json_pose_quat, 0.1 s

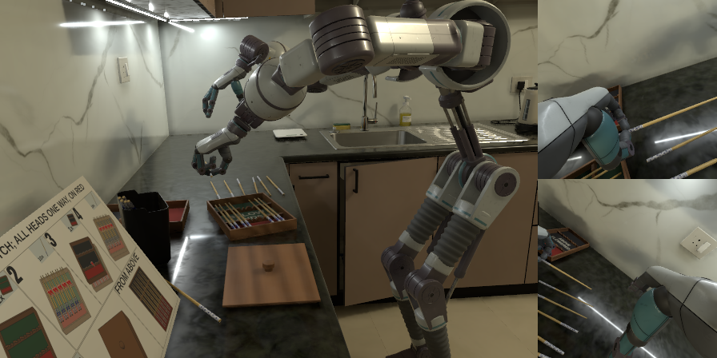R 676 -331 1065, 0 0 -100, 100 0 0, 119, tips 21 -14 152, 30 130 154, 6 130 154. L 768 -10 910, 8 -20 -98, -99 -8 -7, 0, tips 24 -47 132, 28 -67 135, 9 -55 81. Base. Camera 814 1361 1284, -16 -95 -28, -98 18 -4
{"right": {"position": [0.676, -0.331, 1.065], "rotation": [0.000, 0.707, 0.707, -0.002], "gripper": 0.119, "thumb": [0.021, -0.014, 0.152], "index": [0.030, 0.130, 0.154], "middle": [0.006, 0.130, 0.154]}, "left": {"position": [0.768, -0.010, 0.910], "rotation": [0.045, 0.728, -0.677, 0.098], "gripper": 0.000, "thumb": [0.024, -0.047, 0.132], "index": [0.028, -0.067, 0.135], "middle": [0.009, -0.055, 0.081]}, "base": [0.000, 0.000, 0.000]}

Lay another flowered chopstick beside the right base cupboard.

{"right": {"position": [0.676, -0.332, 1.066], "rotation": [0.001, 0.707, 0.707, -0.001], "middle": [0.006, 0.130, 0.155]}, "left": {"position": [0.779, -0.043, 0.871], "rotation": [0.064, 0.735, -0.670, 0.076], "thumb": [0.025, -0.050, 0.131], "index": [0.028, -0.065, 0.134]}}
